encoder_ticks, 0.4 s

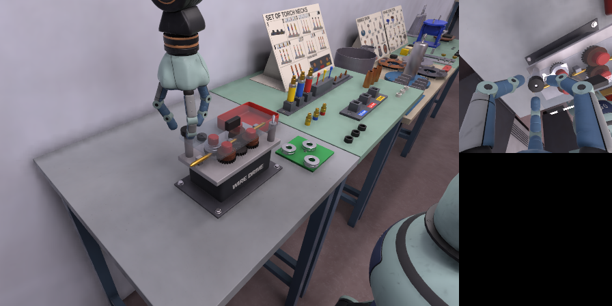R joints -20 23 96 -2 55 169, 471 171 169, 0 0 -100, -85 -53 0, 42, tips 0 -29 147, 25 15 146, -25 15 147. Torso joints 292. Base. Camera 68 484 467, 54 -60 -59, -73 -68 3
1822,2306,3140,2020,2672,3972,42,0,-29,147,25,15,146,-25,15,147,292,0,0,2048

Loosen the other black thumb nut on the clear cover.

1823,2309,3144,2021,2665,3968,42,0,-29,147,25,15,146,-26,15,147,292,0,0,2048
